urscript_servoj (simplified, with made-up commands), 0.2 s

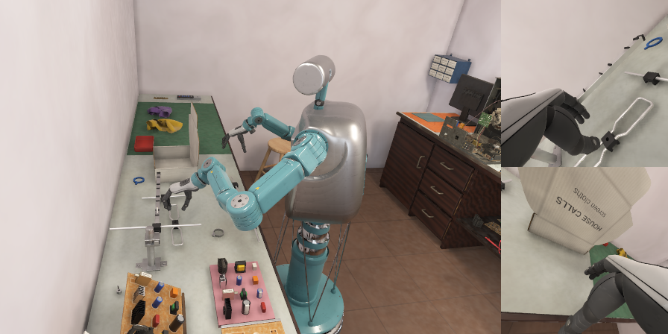R joints 25 39 -14 122 28 -88 30, 492 -282 102, 0 0 -100, 100 0 0, 96, tips 15 -12 123, 21 106 124, 4 106 125. L joints 54 57 -61 118 20 -83 82, 530 308 98, 14 6 -99, -90 -41 -15, 38, tips 15 -20 125, 21 -73 125, 4 -73 125. Torso joints 263. Base. Camera 22 1313 886, 20 -86 -47, -96 -27 9
right: servoj([0.4310, 0.6797, -0.2522, 2.1373, 0.4931, -1.5312, 0.5249])
right: rq_move(0)
right: set_thumb([0.015, -0.012, 0.123])
right: set_index([0.021, 0.106, 0.124])
right: set_middle([0.004, 0.106, 0.125])
left: servoj([0.9481, 0.9939, -1.0628, 2.0632, 0.3444, -1.4541, 1.4258])
left: rq_move(154)
left: set_thumb([0.015, -0.020, 0.125])
left: set_index([0.021, -0.073, 0.125])
left: set_middle([0.004, -0.073, 0.125])
set_torso([0.263])
set_base([0.000, 0.000, 0.0000])

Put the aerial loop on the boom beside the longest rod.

right: servoj([0.4306, 0.6798, -0.2519, 2.1367, 0.4934, -1.5302, 0.5247])
left: servoj([0.9157, 0.9377, -1.0816, 2.0265, 0.2759, -1.5092, 1.4923])
left: set_index([0.021, -0.073, 0.126])
left: set_middle([0.004, -0.073, 0.126])
set_base([0.000, 0.000, -0.0003])
